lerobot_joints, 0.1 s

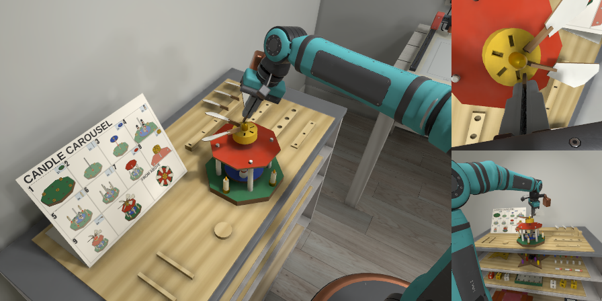R joints 23 -5 99 16 72 37, 632 -183 236, 33 14 -93, 83 42 36, 3. Base. Camera 323 521 834, 34 -63 -70, -88 -48 0
{"j1.pos": 23.4, "j2.pos": -5.4, "j3.pos": 99.0, "j4.pos": 16.1, "j5.pos": 71.9, "j6.pos": 36.9, "grip.pos": 2, "forward.pos": 0.0, "left.pos": 0.0, "turn_left.pos": 0.0}

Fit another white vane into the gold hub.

{"j1.pos": 23.4, "j2.pos": -5.6, "j3.pos": 99.4, "j4.pos": 15.9, "j5.pos": 71.6, "j6.pos": 37.2, "grip.pos": 0, "forward.pos": 0.0, "left.pos": 0.0, "turn_left.pos": 0.0}
